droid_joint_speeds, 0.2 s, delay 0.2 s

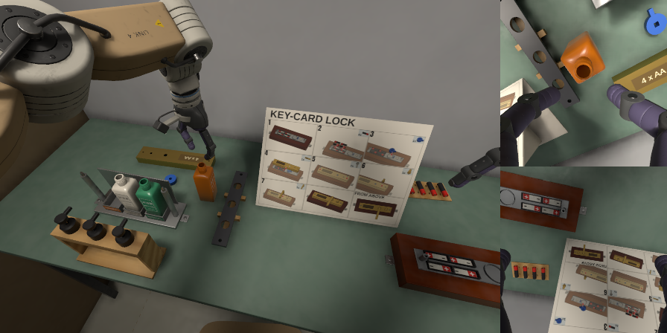R joints -18 138 37 119 -72 43 60, 310 -358 374, 0 0 -100, 0 100 0, 126, tips 0 -74 146, 0 74 147. L joints 103 -6 -128 40 -73 38 11, 514 157 207, 0 0 -100, 59 81 0, 41, tips 0 29 146, 0 -29 146. Torso joints 616. Base. Head 3 49. Camera 95 2 633, 66 3 -75, 5 -100 0

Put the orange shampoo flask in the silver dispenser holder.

[0.00, 0.00, 0.00, 0.00, 0.00, 0.00, -0.01, 0.00, 0.000, 0.000, 0.000, 0.000, 0.000, 0.000, 0.01, 0.01, 0.01, 0.01, -0.01, -0.01, 0.00, 0.67, 0.000, 0.000, 0.000, 0.000, 0.000, 0.000, 0.000, 0.000, 0.000, 0.00, 0.00, 0.00]
